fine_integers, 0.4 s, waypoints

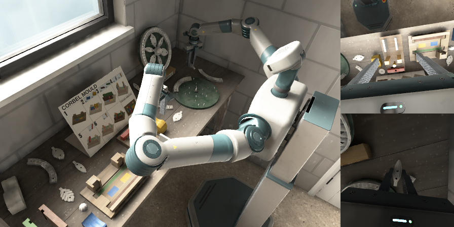R 703 -451 67, 1 -1 -100, -38 -92 0, 29. L 462 310 275, 0 0 -100, 0 100 0, 128. Base. Camera 6 948 1116, 36 -61 -71, -82 -56 7
70283,-45120,6681,30755,-6146,207,2917,46224,30985,27459,12,-31388,28,12800,0,0,0

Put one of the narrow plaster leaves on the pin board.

60440,-36580,6373,28325,-13676,-19,1903,46266,30990,27444,11,-31379,36,12800,-4,-3,0
